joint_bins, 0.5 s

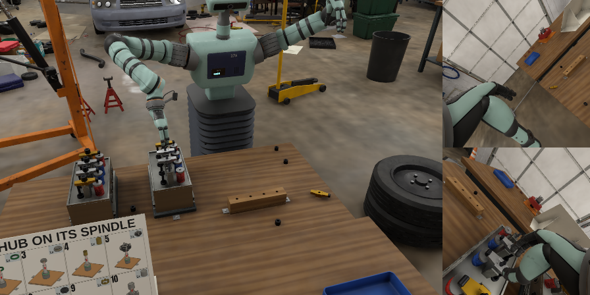R joints 111 88 -110 101 -112 49 -149, 570 -366 211, 0 0 -100, 100 -1 0, 31, tips 12 18 104, 20 61 105, 5 61 105. L joints 128 88 -66 92 142 -124 79, 458 317 536, 0 0 -100, -100 0 0, 81, tips 13 10 103, 18 -89 104, 3 -90 105. Torso joints 216. Base. Camera 1622 -443 834, -82 22 -53, 27 96 -1

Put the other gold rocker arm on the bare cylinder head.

129 128 128 128 129 130 127 98 128 128 128 128 128 128 128 128 128 128 128 128 128 128 128 128 255 128 128 128 128 128 128 128 128 128 128 128 128 128
